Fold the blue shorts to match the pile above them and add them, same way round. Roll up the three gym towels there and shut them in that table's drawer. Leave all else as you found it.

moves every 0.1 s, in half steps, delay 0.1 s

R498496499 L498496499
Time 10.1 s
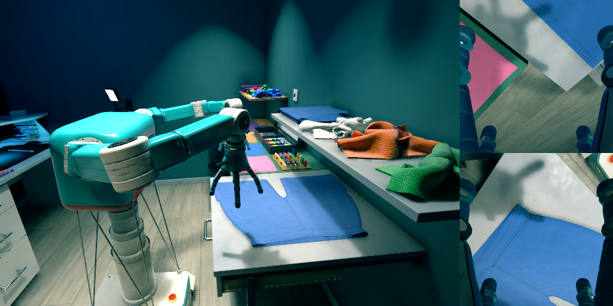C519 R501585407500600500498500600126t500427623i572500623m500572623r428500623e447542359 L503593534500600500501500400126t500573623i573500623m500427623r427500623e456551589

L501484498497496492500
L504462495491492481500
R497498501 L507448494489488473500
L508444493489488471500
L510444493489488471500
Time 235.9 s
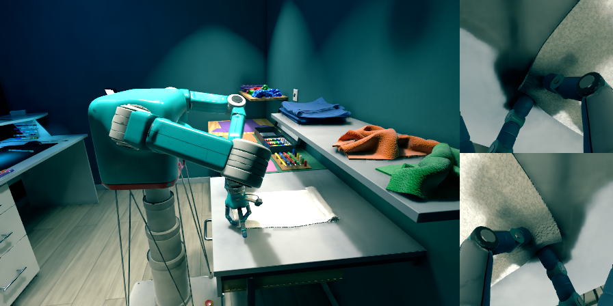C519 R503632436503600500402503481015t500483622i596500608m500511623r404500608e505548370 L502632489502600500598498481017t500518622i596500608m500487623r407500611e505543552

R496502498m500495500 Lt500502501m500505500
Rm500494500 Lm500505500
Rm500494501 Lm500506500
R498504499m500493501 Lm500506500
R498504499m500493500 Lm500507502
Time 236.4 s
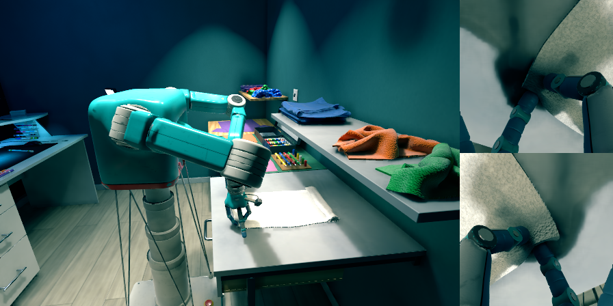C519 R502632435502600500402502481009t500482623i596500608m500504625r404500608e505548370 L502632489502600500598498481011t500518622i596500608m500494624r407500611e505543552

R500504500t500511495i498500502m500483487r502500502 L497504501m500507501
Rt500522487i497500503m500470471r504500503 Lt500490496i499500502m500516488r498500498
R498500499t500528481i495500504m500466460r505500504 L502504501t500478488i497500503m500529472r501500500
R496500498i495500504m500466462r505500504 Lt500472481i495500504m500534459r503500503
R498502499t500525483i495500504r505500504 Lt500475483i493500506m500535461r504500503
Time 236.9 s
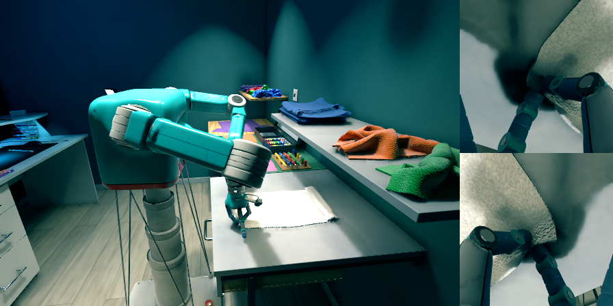C519 R503633436502600500402502481000t500485621i592500612m500499623r408500611e505549371 L502632489502600500598498481001t500515621i594500610m500501623r409500613e505543552

R498502499i495500504r505500504 Li494500505r504500503
Ri494500504r506500504 L497502501i496500503
Ri494500504r506500504 Li497500502r504500503
R498502499i494500504r506500503 Lm500535462r502500502
Ri494500503r506500503 L497504501i498500501
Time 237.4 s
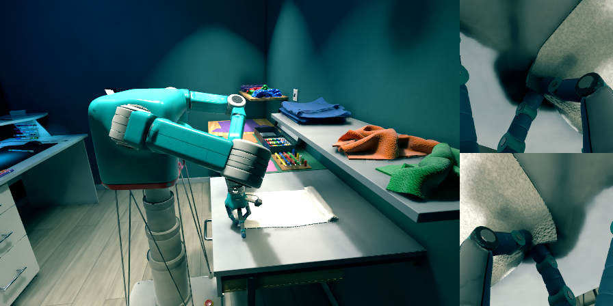C519 R503633436502600500402502481000t500486621i585500617m500499623r416500617e505549371 L502632489502600500598498481001t500515621i586500617m500501623r414500617e505544552

Ri495500503r506500503 Li498500501
R498504499i496500502 Li497500502
Ri496500502r504500502 L497502501i496500502
R498502499r504500502 Lr499500499
Li498500501
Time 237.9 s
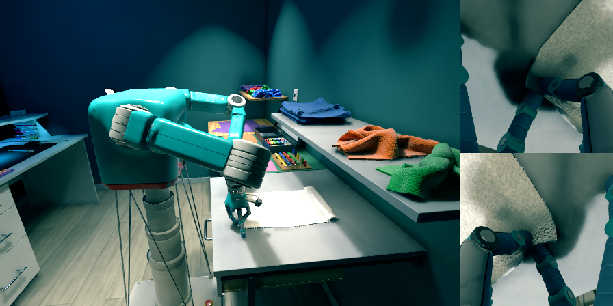C519 R503633436502600500402502481000t500486621i578500621m500499623r421500620e505549371 L502632489502600500598498481001t500515621i581500619m500501623r417500619e505544552

Ri498500501 Li497500501
L497504501
Li497500501
L497502501i497500501
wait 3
R503492499500500509500 L502494501500498509500
R508482497499502517500 L508484502500494515500
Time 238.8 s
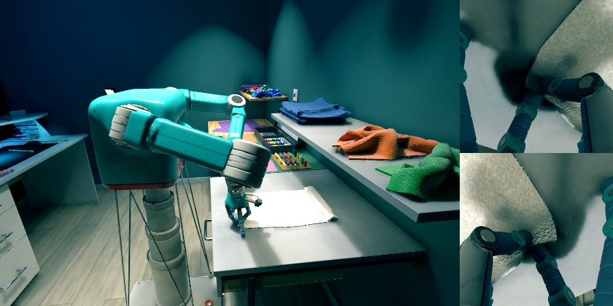C519 R503633436502600500402502481000t500486621i575500622m500499623r422500620e505549370 L502632489502600500598498481001t500515621i575500622m500501623r419500620e505544552

R512476499500502520500 L513476501499492517500
R512474499500502520500 L513474501500494518500
R516474499499502522500 L517476501501496521500
R521478499498500523500 L522480501501498522500
R522480499500500524500 L523482502500500524500t500477484
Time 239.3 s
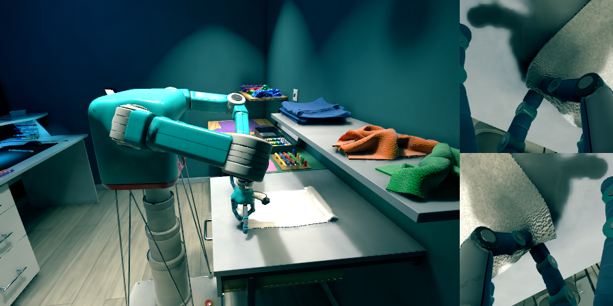C519 R505627435484599500403484482000t500486621i575500622m500500623r424500621e506545370 L504627489484599500598515486000t500514620i575500622m500500623r419500620e505542554

R525480498500500524500 L524480500500500524500
R523480498500500524500 L523480502500500524500
R521484499500500524500 L522484501500500524500
R512496499500500524500 L511496501500500524500
R501508498499500526500 L502508501499500526500
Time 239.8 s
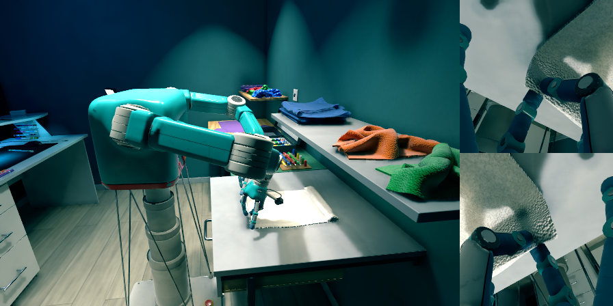C519 R511622435461592500409462482000t500487621i575500622m500500623r424500621e507545373 L510622489462592499592538486000t500514620i575500622m500500623r419500620e505545552

R496514498498500528500t500523484 L497514501499500526500
R496516500499500526500 L497516501500500524500
R493516501500500520500 L493516501500500520500m500536461
R487516499499500513500 L487514500500500513500t500478485
R485514500499500511500 L484514501501500512500
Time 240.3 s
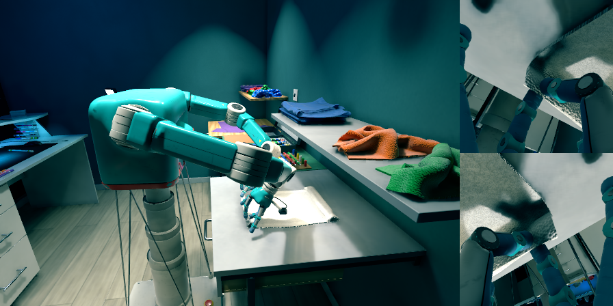C519 R511626435441580499421441482000t500487620i575500622m500500623r424500622e507553380 L510626489441581499580558486000t500514620i575500622m500500623r419500620e504553545

R485514500499500511500 L487514500500500509500
L491508500499500506500
L495502502501500503500
R498498499
hold
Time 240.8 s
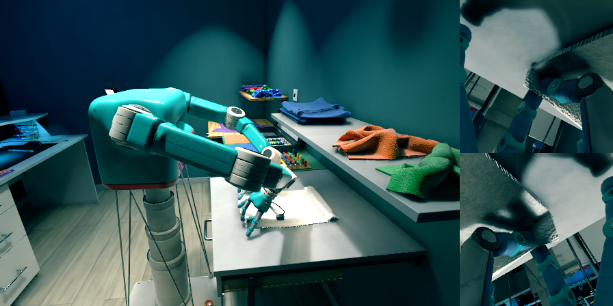C519 R508629435435576499425436483000t500487620i575500622m500501623r424500622e507556382 L507629489435576499576564486000t500514620i575500622m500500623r419500620e503557543

L500498500501500498500
R507498499502500492500e504488500 L504498500500500491500
R513498500501498483500 L512496499499500484500
R516498499500496480500 L515496500500500482500
R513498500501498483500 L513496501500500482500
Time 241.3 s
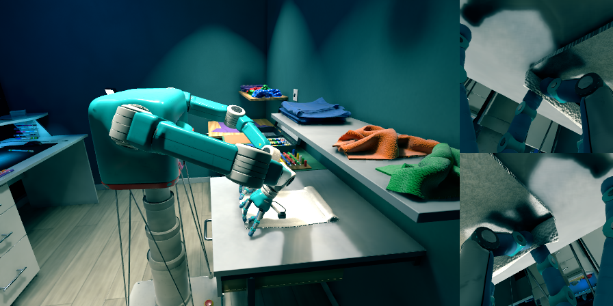C519 R510629435442581499420442481000t500487620i575500622m500501623r424500622e507554381 L509629489442581499581557485000t500514620i575500622m500500623r419500620e503555544

R509498500501500489500 L508496502
hold
hold
L498498499
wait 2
R500496500501498498500t500521486i501500499m500467466r499500500 L497498501501502498500t500479487i501500500m500534465r494500496
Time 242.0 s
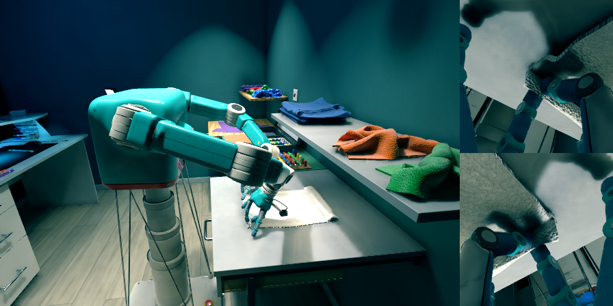C519 R512629435447585499417448481000t500487620i575500622m500501623r424500622e507553380 L511629489447585498584552485000t500514620i575500622m500500623r419500620e504553546

Rt500514493i509500495m500481482r492500496 Lt500486494i508500496m500519482
R500496500503498499500t500503500i515500491m500503496r486500492 L500498500498502499500t500496501i513500493m500496496r490500493
R500496500503496499500t500498503i515500490m500513500r485500491 L500498500498502499500t500502503i515500491m500486500r485500489
R503496499501498489500i511500492m500513500r487500491 L504498500499502488500i513500491m500487499
R507496499501500478500t500496503i508500494m500512501r492500493 L509496500499502478500t500504503i509500493m500488500
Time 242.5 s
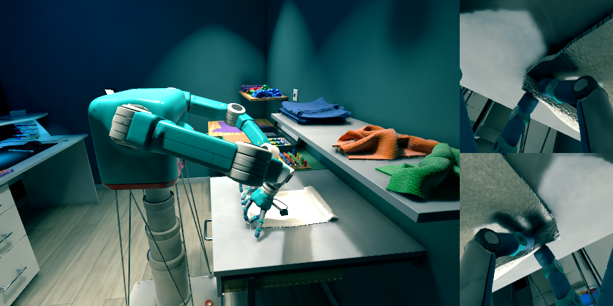C519 R513629435449586499417450478008t500487622i589500614m500508622r410500614e507552380 L511630489449586499585551483008t500513622i590500614m500491622r409500613e504553546

R509496500501500474500t500499501i506500496m500505501 L509494500500500476500t500501501m500495501r497500497
R511496501501500474500m500501501r498500498 L509496500500500476500m500499501r498500498
R511496501501500474500r497500497 L511496501501500474500t500497499
R509496500501500474500t500500499m500499500 L509496500501500474500t500493497i499500500m500507497r499500499
R506498501501500474500 L507498499501500474500t500501500i500500499m500501500r498500498
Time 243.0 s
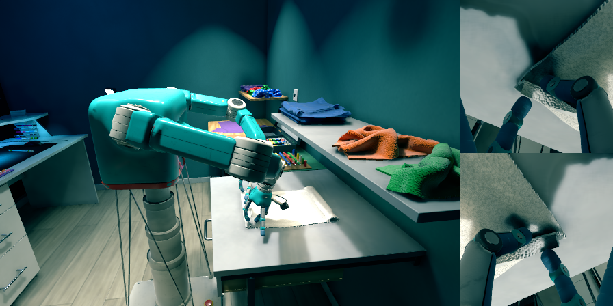C519 R517629435471596499407471478017t500485624i596500609m500516623r407500611e507548375 L515629489470595499594529483016t500513623i596500609m500484623r406500611e505548550

R506500501500500476500 L504500500501500474500t500503501i501500499
R507502499500500476500e501484494 L504500500500500476500r498500498
R504500500500500476500 L504500500499500478500
R502498501500500485500 L502500501500500485500
Rm500499500 L500498500r498500498
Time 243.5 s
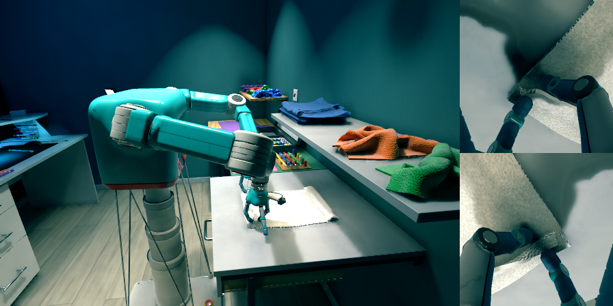C519 R519630435493600500403493478017t500485623i595500609m500515623r407500611e507544373 L517630489492600500598508483016t500515623i597500608m500485623r408500612e505543552

hold
Lr496500496
R498496499t500498500m500501499 L498496499t500502500m500498500
R496486500499500493500m500502499 L496488500501500494500
R491478500500502485500m500502500 L489480499500498487500m500497500
R484482501500502485500 L480484500500498485500m500498500
